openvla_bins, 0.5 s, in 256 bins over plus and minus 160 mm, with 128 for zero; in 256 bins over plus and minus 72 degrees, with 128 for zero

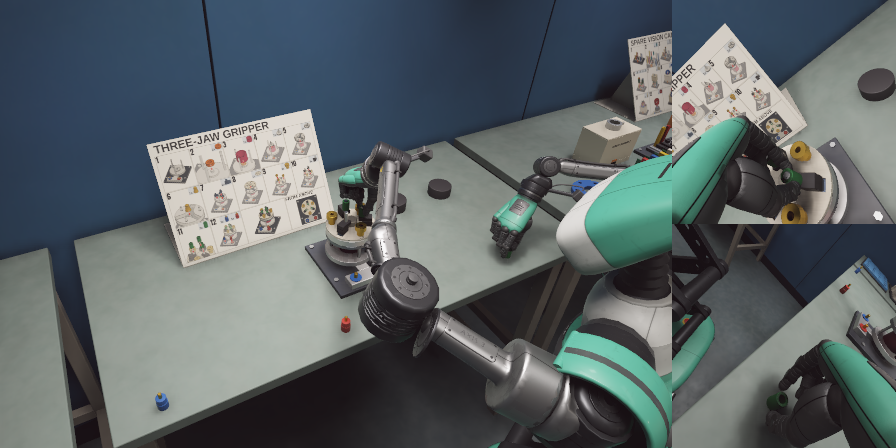R 435 65 1251, -2 79 62, -73 41 -55, 15, tips 15 26 124, 15 68 126, 6 44 74, -10 40 66, -21 39 60. L 61 -39 1149, -3 76 65, 48 58 -66, 4, tips 16 -32 125, 16 -59 126, 6 -44 67, -10 -42 59, -21 -41 53. Base. Camera 840, 2 -78 -62

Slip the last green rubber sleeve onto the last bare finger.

128 128 128 128 128 128 5 128 132 128 129 121 128 128 128 128 128 128 128 128 128 128 128 128 128 128 128 128 24 128 134 129 128 122 129 128 128 128 128 128 128 128 128 128 128 128 128
